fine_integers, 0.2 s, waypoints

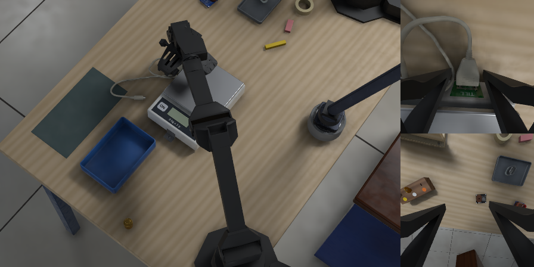R 395 -469 199, -8 4 -100, -4 100 4, 66. L 443 35 33, 3 -1 -100, -19 -98 0, 48. Camera 33 881 1692, 15 -38 -91, -90 -43 3
39506,-46927,19922,601,-30594,-563,6600,44295,3465,3269,31231,-2944,462,4780

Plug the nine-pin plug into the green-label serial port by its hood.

39492,-46905,19962,594,-30580,-599,6600,44345,3472,4932,31231,-2897,470,4782
